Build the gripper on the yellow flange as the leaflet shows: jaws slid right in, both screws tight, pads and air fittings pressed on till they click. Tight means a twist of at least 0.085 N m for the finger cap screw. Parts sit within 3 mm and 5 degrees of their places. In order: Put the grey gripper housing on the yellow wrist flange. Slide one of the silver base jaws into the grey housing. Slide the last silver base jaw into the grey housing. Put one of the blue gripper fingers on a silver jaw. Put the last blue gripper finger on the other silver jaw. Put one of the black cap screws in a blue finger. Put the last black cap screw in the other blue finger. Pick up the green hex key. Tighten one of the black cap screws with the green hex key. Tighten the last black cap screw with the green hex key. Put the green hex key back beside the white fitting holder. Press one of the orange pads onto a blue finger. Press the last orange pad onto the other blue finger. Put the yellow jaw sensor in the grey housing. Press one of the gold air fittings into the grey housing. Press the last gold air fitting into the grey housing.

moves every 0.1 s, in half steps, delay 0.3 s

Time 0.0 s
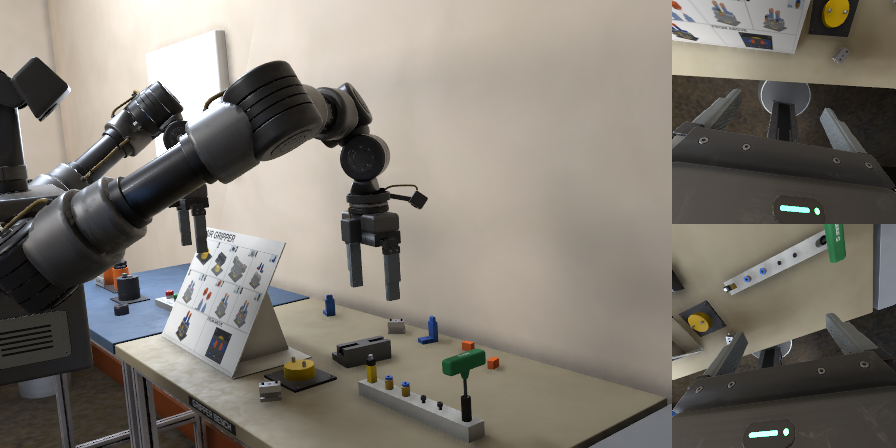C507 R512566526500600500544500410110e481492474 L426554595500600500544500410110e398483650

hold
R500494500 L500494500
R500482500e500482500 L500482500e500482500
R500466500e500464500 L500464500e500464500
R498448499e500450500 L498450499e500450500
R498440499e497446501 L498440499e496446499
R500442500e497448501 L498444499e496448499
R500450500e499452502 L500450500e498452499
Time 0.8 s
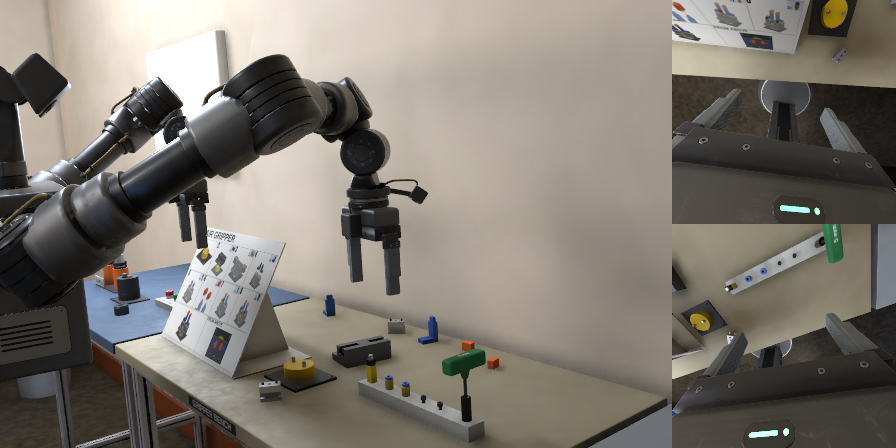C507 R512563526500600500544500410110e481489474 L427550595500600500544500410110e398479649

R500454500e500454500 L500456500e500454500
R499454502e500454500 L502454501e500454500
R500456500e500456500 L500456500e502456501
R500466500e503460499 L498464499e506462502
